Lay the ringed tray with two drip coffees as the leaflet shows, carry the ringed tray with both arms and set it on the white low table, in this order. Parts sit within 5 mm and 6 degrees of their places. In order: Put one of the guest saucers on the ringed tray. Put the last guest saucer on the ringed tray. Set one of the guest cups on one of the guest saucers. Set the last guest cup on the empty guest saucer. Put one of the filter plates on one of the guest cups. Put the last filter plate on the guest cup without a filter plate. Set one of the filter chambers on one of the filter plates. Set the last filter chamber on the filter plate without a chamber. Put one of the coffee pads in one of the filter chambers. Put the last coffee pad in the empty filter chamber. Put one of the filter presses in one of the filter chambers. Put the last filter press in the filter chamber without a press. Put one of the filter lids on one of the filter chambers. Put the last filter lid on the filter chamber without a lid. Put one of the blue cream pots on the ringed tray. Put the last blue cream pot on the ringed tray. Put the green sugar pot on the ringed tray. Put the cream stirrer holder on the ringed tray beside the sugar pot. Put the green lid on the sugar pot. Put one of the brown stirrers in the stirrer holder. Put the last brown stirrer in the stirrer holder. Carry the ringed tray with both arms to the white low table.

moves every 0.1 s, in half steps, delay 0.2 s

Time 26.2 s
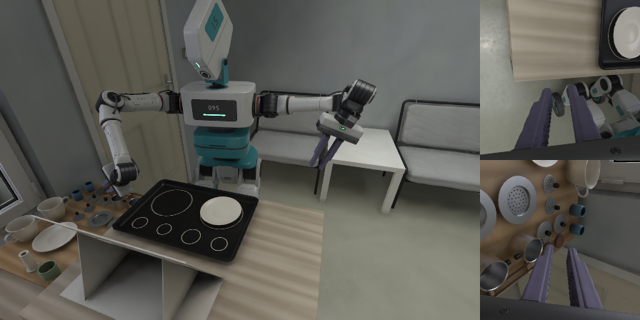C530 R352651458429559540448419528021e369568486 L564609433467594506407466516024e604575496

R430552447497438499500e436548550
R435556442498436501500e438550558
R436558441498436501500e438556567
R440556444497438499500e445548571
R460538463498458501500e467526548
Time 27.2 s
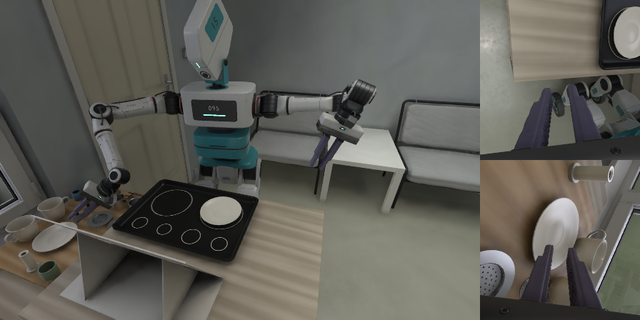C530 R326671437424559473445419480021e348584506 L564609433467594506407466516024e604575495

R498562496
R496556497498500501500
R494542497
R491528496
R486514496
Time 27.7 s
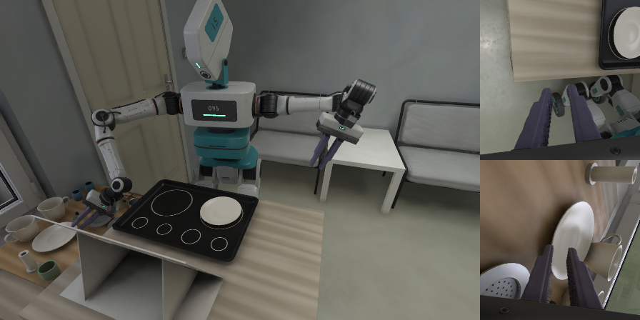C530 R325684436424559473445419480021e352592501 L564609433467594506407466516024e604575495

R486506494
R486502494
R485502497
R489502497
hold
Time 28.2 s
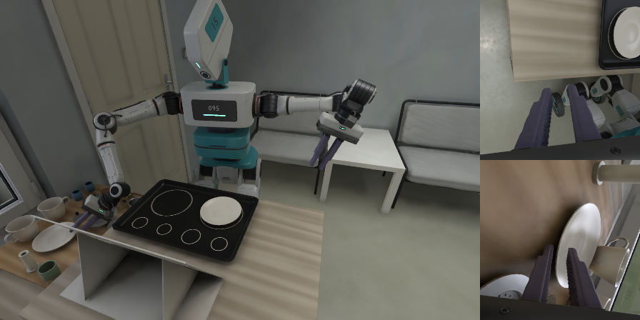C530 R322687435424559473445419480021e352593501 L564609433467594506407466516024e604575495

hold
R497502499500500500480
hold
hold
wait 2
R500500500
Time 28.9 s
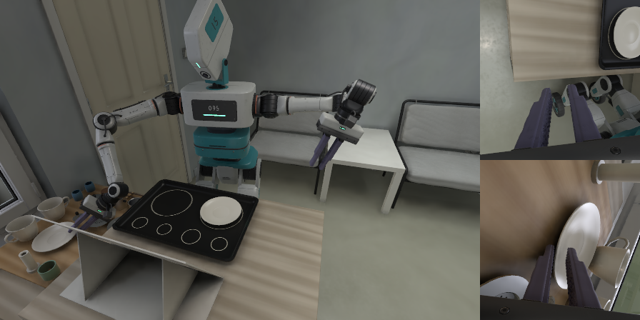C530 R321687435424559473445419480006e352594501 L564609433467594506407466516024e604575495

hold
hold
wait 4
R502474499
R502446499
R513436502
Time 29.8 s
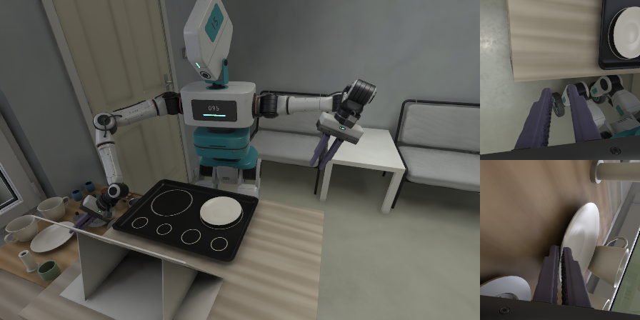C530 R321687435423558473445419481006e351592502 L564609433467594506407466516024e604575495

R525436505
R551436507
R575438512
R585440515
R587442514
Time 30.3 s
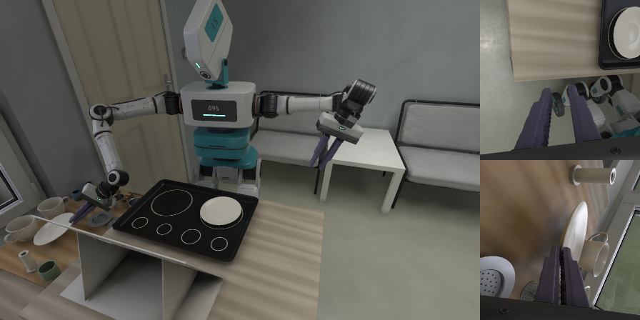C530 R330670436424560473444420480004e349583505 L564609433467594506407466516024e604575495

R589442513
R589442513
R589442513
R589442513
R590446515
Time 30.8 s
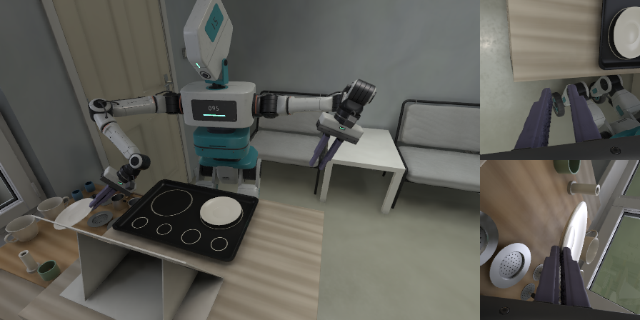C530 R354653440424559473444420480004e354577498 L564609433467594506407466516024e604575495

R592452514e551470452
R594462515e569450447
R596470514500500500500e585440447
R599478515e601438450
R600486517e611442456
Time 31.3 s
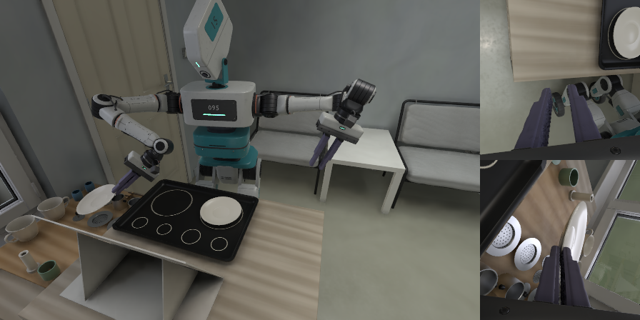C530 R379641445424559473444420480004e370566486 L564609433467594506407467516024e604575496

R603498518e623448463
R604506517e623464470
R604508517e620478478
R603510519e609498482
R603512519e596516485
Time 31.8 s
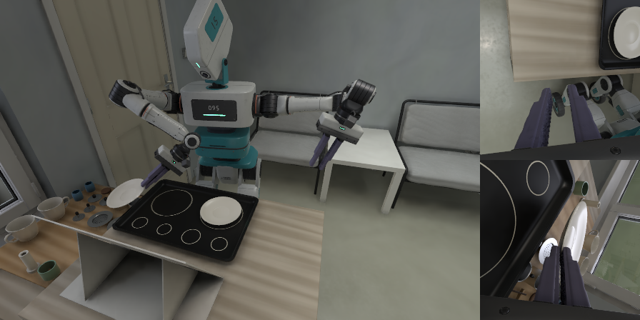C530 R408639449424559473444420480004e402554476 L564609433467594506407467516024e604575495

R604512517
R604512517
R597510516e578536497
R559506509e544530497
R518502504
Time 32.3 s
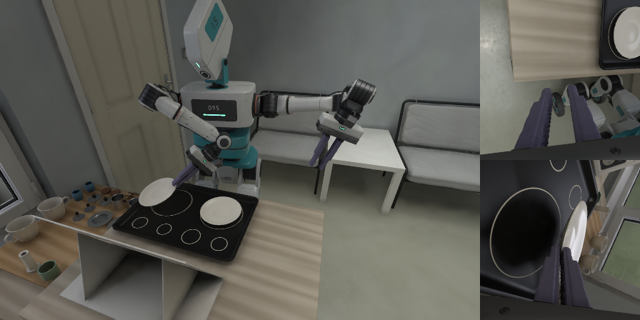C530 R437643454424560473444420480004e427561474 L564609433467594506407467516024e604574495

hold
hold
hold
hold
R499498498
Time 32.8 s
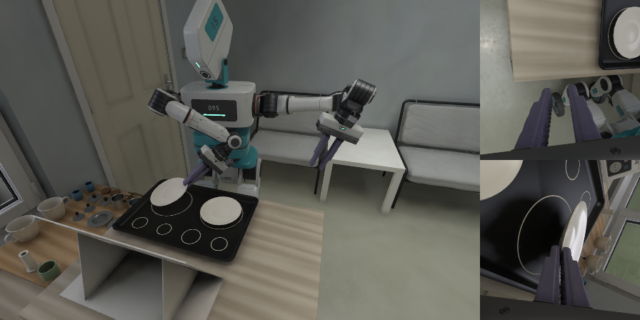C530 R441643455425560473444420480004e428563473 L564609433467594506407466516024e604574496

hold
R499498498
hold
R500498500499500503500
hold
R499512503
R500534504
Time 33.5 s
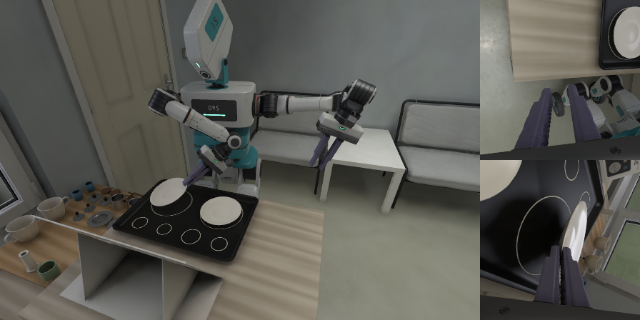C530 R441643455424559473444419480004e429563473 L564609433467594506407466516024e604574496

R500540504e500534491
R501530502
R500516500
hold
hold
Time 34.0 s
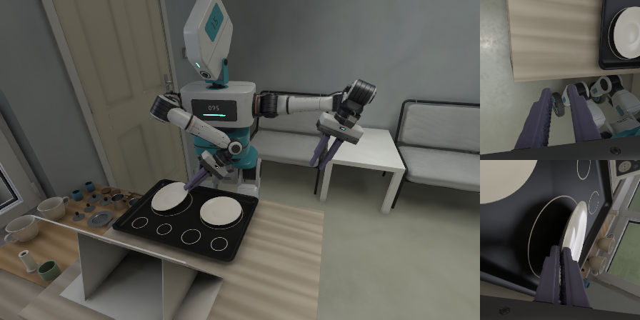C530 R441651455424559473444419480004e430569472 L564609432467594506407466516024e604575496

hold
R500500500500500500515
R500500500500500500510
hold
hold
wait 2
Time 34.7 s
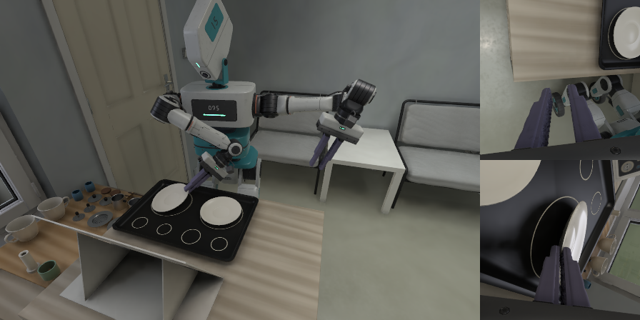C530 R441651456424559473444420480015e430569472 L564609433467594506407466516024e604575496

hold
hold
R504516503e497524495
R506532503e495546491
R505532502e496544493
R505522502e495532496
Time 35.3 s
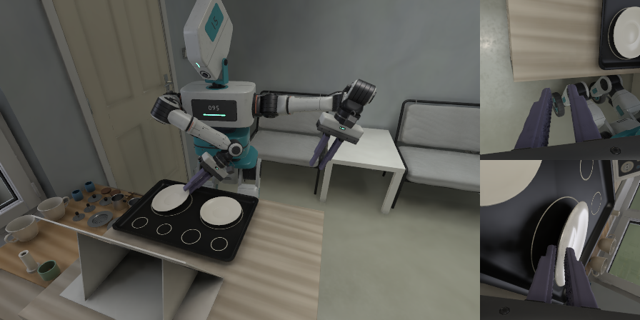C530 R442654456424559473444420480014e429575471 L564609433467594506407466516024e604575496

R508510502
R506502503
hold
hold
hold
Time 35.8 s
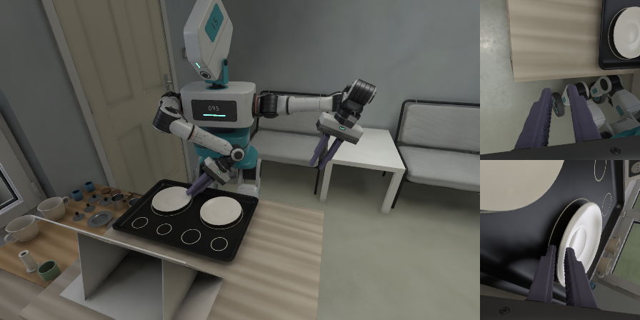C530 R443657457424559473444419480014e430579471 L564609433467594506407466516024e604575495

R515500503504500486500e491480500
R527498508510500476500e485462501
R520496507507500483500e489472501
hold
R502500499
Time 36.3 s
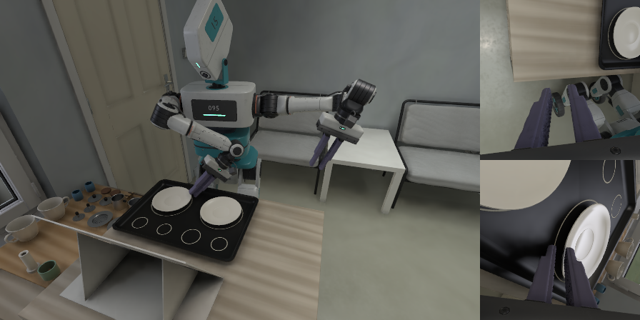C530 R447657458431568475436427477014e428574471 L564609433467594506407466516024e604574496

hold
R500494500
R503466501
R504436503e497446511
R499420503500502500500e494422519
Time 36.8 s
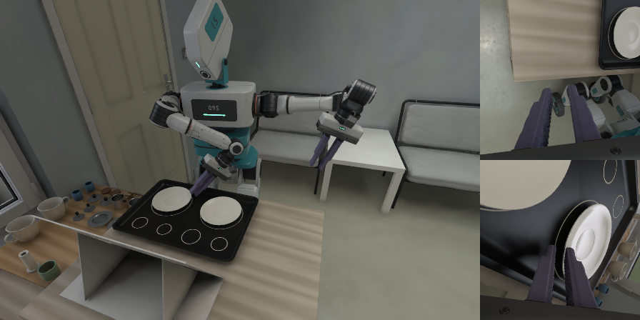C530 R448654458432569476435427477014e427572471 L564609432467594506407466516024e604574496

R485422501501506497500e486412525
R450452504500514491500e451428519
R415484507498524488540e421442518
R397500508499528485540e403458518
R396502509497528486540
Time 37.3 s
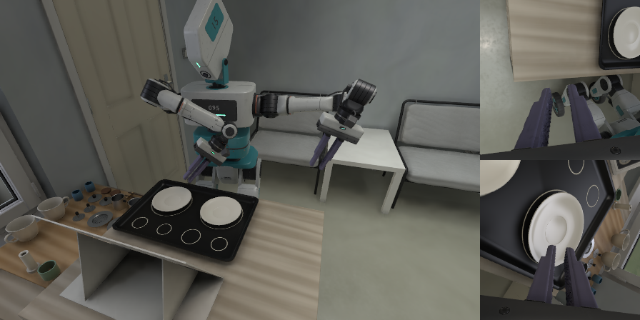C530 R437639459434573482429431485014e417552476 L564609433467594506407466516024e604575496

R396502509497528486540
R395502507494530485540
R396502506494528485540
R396502506493528488540e393498555
R396502506493528488540e400500563
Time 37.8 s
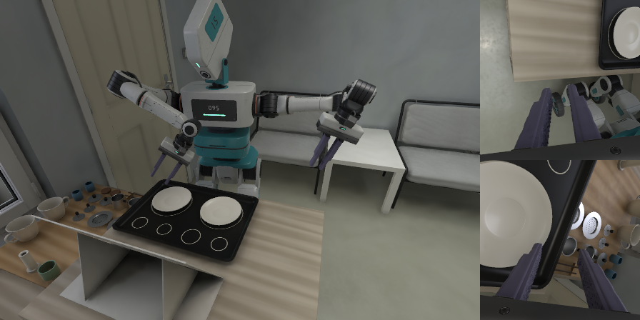C530 R408639461443582495418443508054e384548485 L564609433467594506407466516024e604575496

R398502505493526488540
R398504505492526489540e401530574
R396506506490528490540e406546578
R395508504488528491540e414556580
R397510503488526491540e427558580
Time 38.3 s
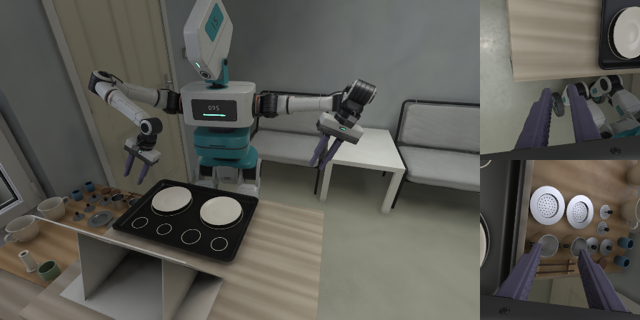C530 R379641462454589502417456534054e356554505 L564609433467594506407466516024e604575496

R399516502488526491540e442554579
R399520502487526493531e452558576
R397522503487526493500
R397524503487526493500
R398526500486524494500e480548556
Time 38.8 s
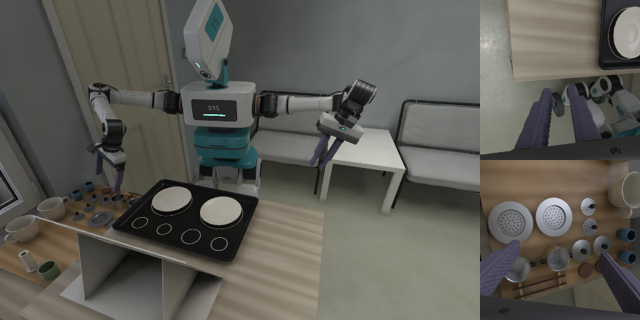C530 R351645463463593502425469559116e341570527 L564609433467594506407466516024e604574496

R400528499484524495500e486538551
R398530500485526497500e491528539
R400526499485526497500e495522528
R398528500485524497500e496516527
R398528500483524498500e498512517
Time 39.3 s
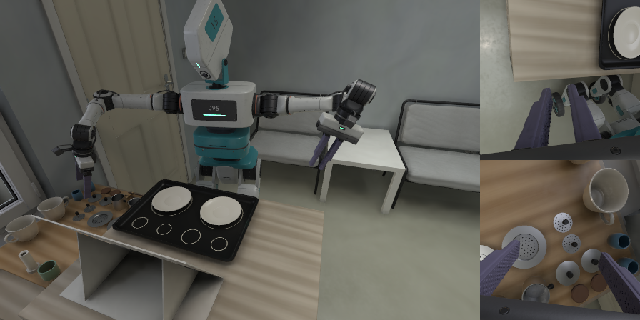C530 R322653464469595498441482579116e337579539 L564609433467594506407466516024e604574496

R397526499484524500500
R397526499485524501500
R399526498483524502500
R405524497483522502500
R442514497489512501500
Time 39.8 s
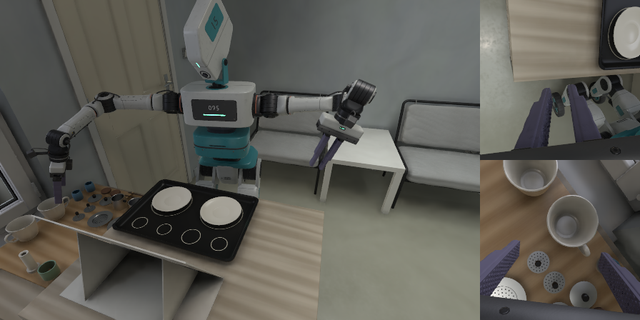C530 R294661465469595491461496592116e337582540 L564609433467594506407466516024e604575496

R482504496
hold
hold
hold
hold
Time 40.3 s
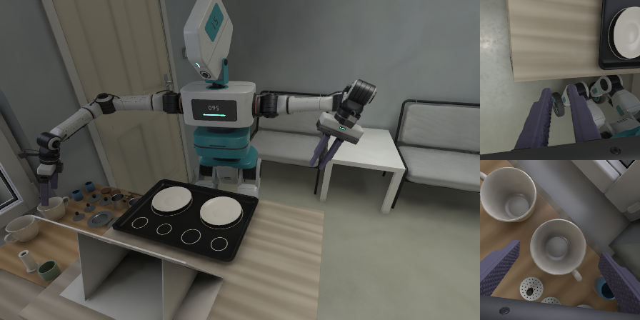C530 R286663464468594489466500594116e337582539 L564609433467594506407466516024e604575496

hold
R502500499
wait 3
R482524492500498500500
R467548486500496500500
R476554490
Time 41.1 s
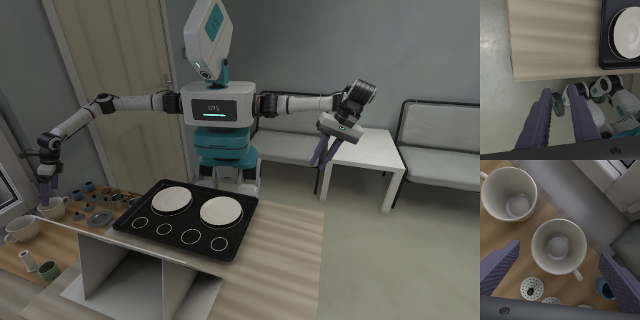C530 R286663464468594488466500594116e337582537 L564609433467594506407466516024e604575495

R491546496
R499534498
R500526500
R500516500
hold
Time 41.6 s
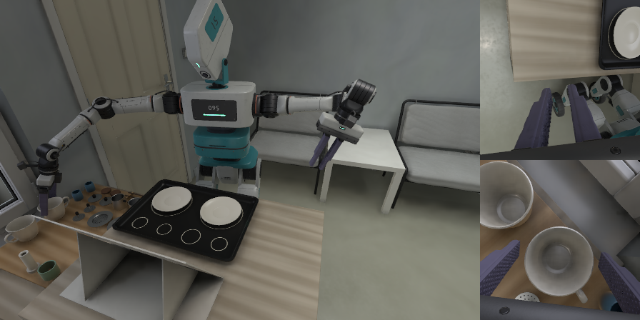C530 R282676462468594488465500594116e338586531 L564609433467594506407466516024e604575496

hold
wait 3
R500498500
hold
hold
hold
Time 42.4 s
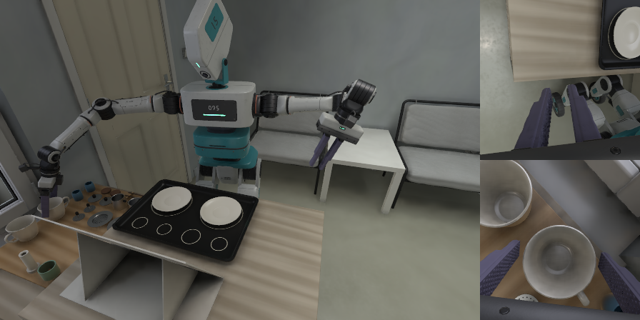C530 R282677462468594488465500594116e338586531 L564609433467594506407466516024e604575496

R498500501500500500460
R498500501500500500460
R500500500500500500460
R500500500500500500460
R500500500500500500490
R500500500500500500490
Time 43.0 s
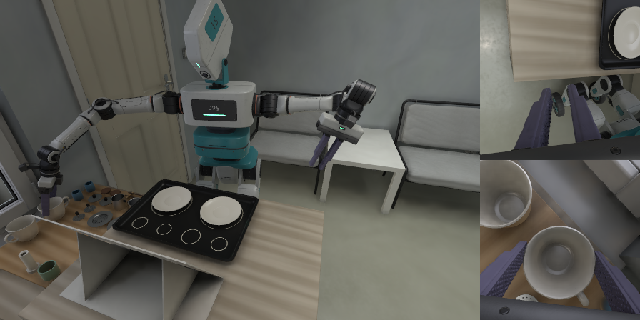C530 R281677462468594488465500594095e338586531 L564609433467594506407466516024e604575496

R500500500500500500490
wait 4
R503472501500498500500
R512444496500496500500
R539430484500488500500
R564430472500480500500
R578432467500476500500
R584434466499474498500
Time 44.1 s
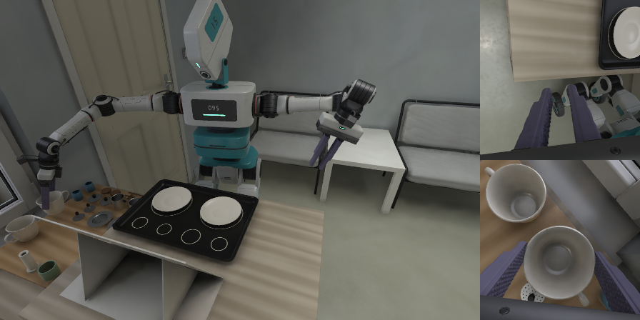C530 R289663459469594485456500590095e337582537 L564609433467594506407466516024e604575495

R587434467499472498500
R586434465500472500500
R586436465500474500500
R588436464502474499500
R588438466501472497500
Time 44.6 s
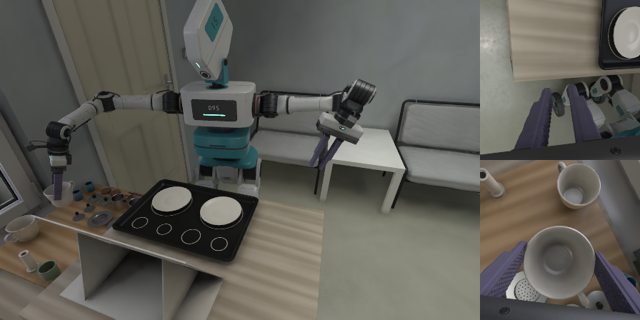C530 R313645450473594478435500576095e337580540 L564609433467594506407466516024e604574496

R589440468499472498500e505474484
R590448474500474500500
R594456477500474500500
R598468479500474500500
R601474482500472500500
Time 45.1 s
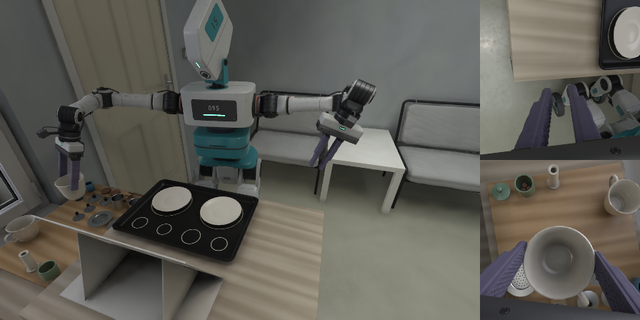C530 R338630442480594472418500557095e338574534 L564609433467594506407466516024e604575495

R606484486501472497500
R610492489501474497500
R611496490500474500500e513478466
R612498492500474500500e516476462
R613498494499472498500e520478457
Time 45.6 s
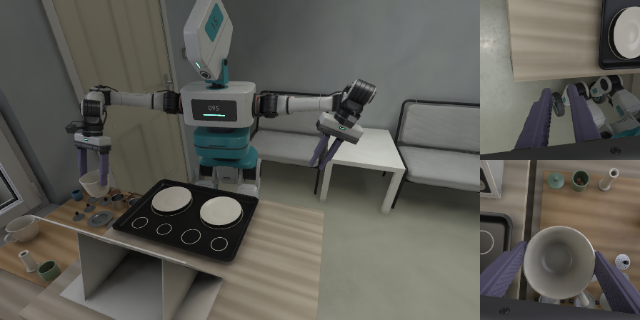C530 R367626438488594468406499534095e341569526 L564609432467594506407467516024e604575495

R613500494499472498500e523480454
R612498492499474498500e527480449
R612500492502474499500e531480444
R613500494500472500500e537482442
R613498494499472498500e540480444
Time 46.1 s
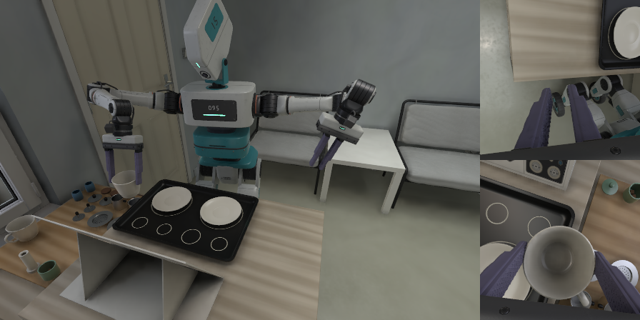C530 R399627436497594466400500509095e348563512 L564609433467594506407467516024e604575495

R612500497499474498500e545482444
R611502499499474498500e549486444
R610506502500472500500e554488444
R611506504500472500500e557490446
R611510508499474498500e559492450
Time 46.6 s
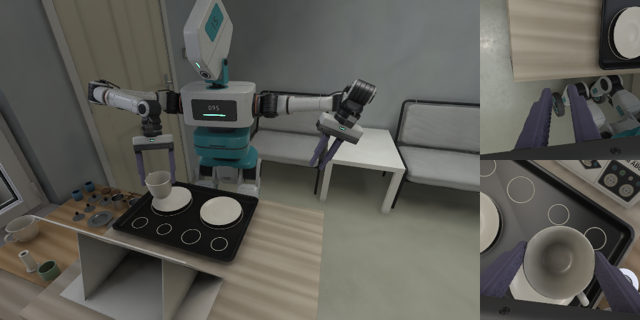C530 R430627435505594466401499483095e362559496 L564609433467594506407467516024e604574495

R609514512499474498500
R608514515500474500500
R609516516500472500500
R609518516499472498500
R602516516501476497500
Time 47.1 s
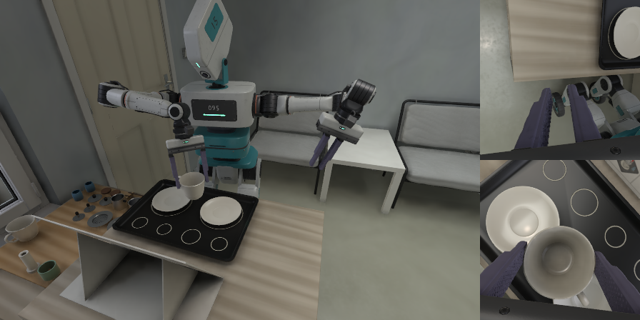C530 R460632438513594469409499458095e380558482 L564609433467594506407467516024e604574496

R563508512501486497500
hold
hold
R497500499500500500500
R501502497
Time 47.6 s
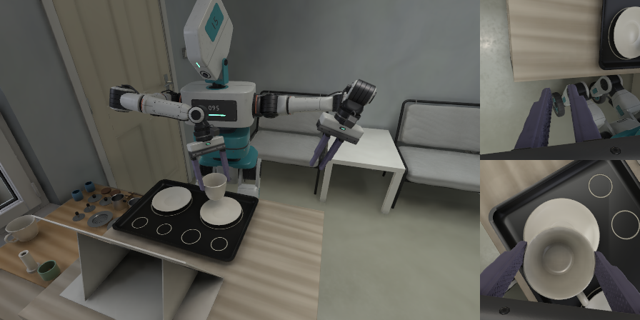C530 R475634441518594471415501448095e390560477 L564609433467594506407466516024e604574496

R510512481
R521522464
R526528456e537514485
R524528460498500501500
R514526475
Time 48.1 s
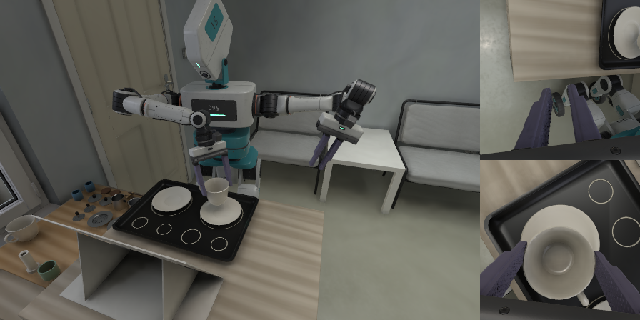C530 R479639434518594472415500448095e395563475 L564609432467594506407466516024e604575496

R505526488
R503520496
R500512500
hold
hold
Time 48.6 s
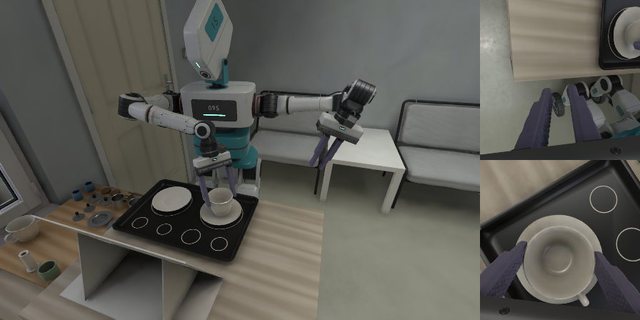C530 R481645430518594471415500448095e399566473 L564609433467594506407466516024e604575496

R500500500
hold
R500500500500500500514
R500500500500498500513
hold
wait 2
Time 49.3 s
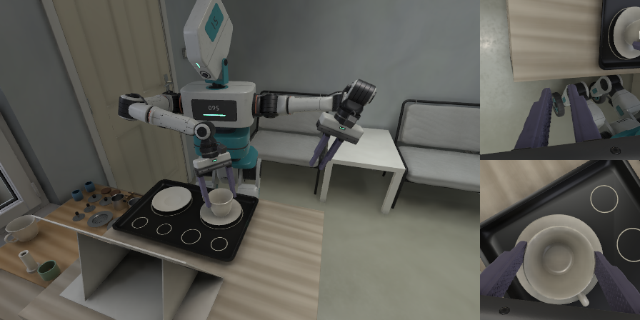C530 R481645430518594471415500447096e398567473 L564609433467594506407466516024e604575495

hold
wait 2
R500466500
R498432501
R489422501500502500500
R475432500500506500500
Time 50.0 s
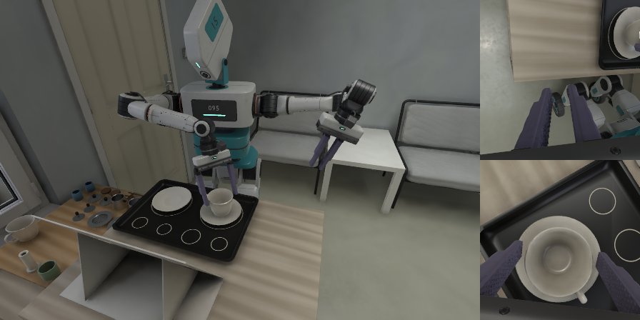C530 R480638430518594471415500447108e398563474 L564609433467594506407466516024e604575495

R444466501500512500500
R411500500497518499508
R395518500496522497500
R396520501496522497500e421502538
R396520501497522499500
